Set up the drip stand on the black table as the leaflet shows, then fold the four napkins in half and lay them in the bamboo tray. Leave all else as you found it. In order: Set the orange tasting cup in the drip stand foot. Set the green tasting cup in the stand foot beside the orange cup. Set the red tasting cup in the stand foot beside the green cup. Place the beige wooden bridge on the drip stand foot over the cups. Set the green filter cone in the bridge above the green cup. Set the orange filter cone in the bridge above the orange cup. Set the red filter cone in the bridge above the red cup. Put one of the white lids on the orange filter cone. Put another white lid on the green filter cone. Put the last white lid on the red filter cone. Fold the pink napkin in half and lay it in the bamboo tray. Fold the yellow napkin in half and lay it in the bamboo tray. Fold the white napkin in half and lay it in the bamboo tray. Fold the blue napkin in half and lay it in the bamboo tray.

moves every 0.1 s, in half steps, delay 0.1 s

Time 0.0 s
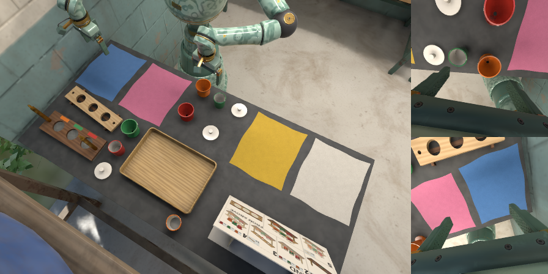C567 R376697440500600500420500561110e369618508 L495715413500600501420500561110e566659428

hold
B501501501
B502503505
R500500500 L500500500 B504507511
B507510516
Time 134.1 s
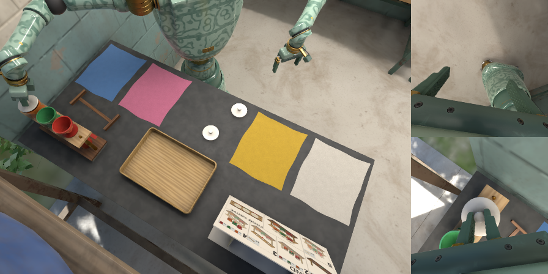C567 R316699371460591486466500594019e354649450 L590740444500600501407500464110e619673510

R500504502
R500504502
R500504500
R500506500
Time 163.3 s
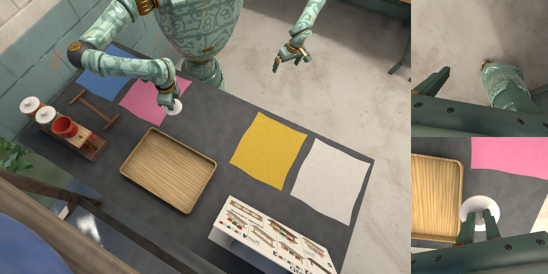C567 R455708371500600500518500598019e386655394 L590740444500600501407500464110e619673510

R409478480500506500500
R409478482500506502497
R409478482500508502497
R411476482500508500500
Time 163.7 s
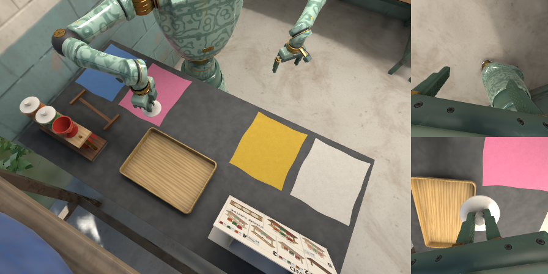C567 R434703367500600500523500597019e373652406 L590740444500600501407500464110e619673510

R411476484500508500500
R411476486500508502500
R411476486500508502500
R409476486500508502500
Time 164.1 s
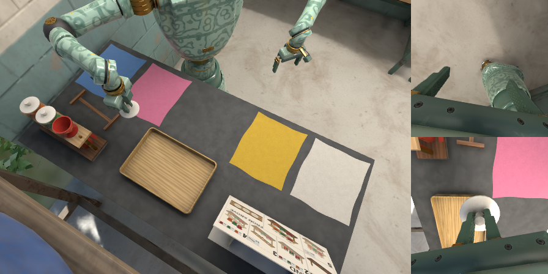C567 R415697363500600500529500596019e365651416 L590740444500600501407500464110e619673510

R409476486500508500500
R409478486500508500500
R409482486500508502500
R409484484500508502500
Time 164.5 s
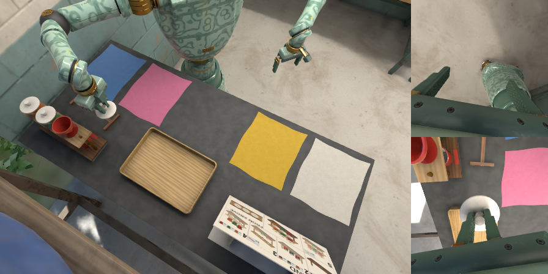C567 R394693360501600500535500594019e361651423 L590740444500600501407500464110e619673510

R409488482498508502500
R409494480498508502500
R409500476
R413506473500502502500
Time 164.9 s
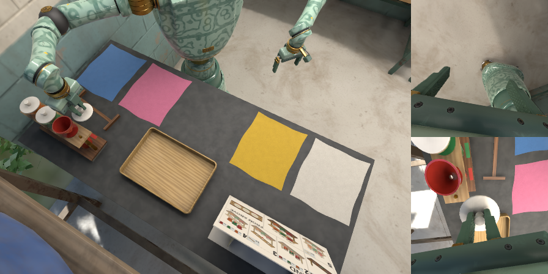C567 R374691355501600500540500592019e360650426 L590740444500600501407500464110e619673510

R413512471
R417520473
R437526482
R462528490
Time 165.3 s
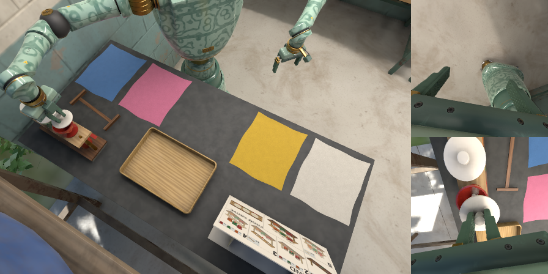C567 R356696351500600500540499592019e362651422 L590740444500600501407500464110e619673510

R482518495
hold
hold
hold
R502500500
